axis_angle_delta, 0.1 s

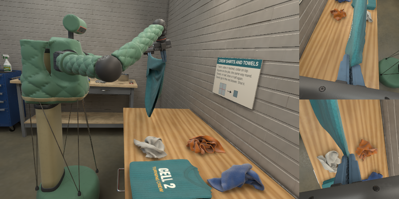R 722 -318 1356, 27 14 -95, 96 0 28, 2. L 728 325 1353, 11 -75 -66, -99 0 -17, 2. Base. Camera 443 -1503 1387, 16 96 -24, 99 -15 7

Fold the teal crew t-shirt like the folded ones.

right position: 0.0 0.0 0.0; rotation: -0.32 -0.95 -0.08 0.1; gripper: 0.0
left position: 0.0 0.0 0.0; rotation: -0.40 -0.92 -0.04 0.1; gripper: 0.0
base: 0.0 0.0 0.0
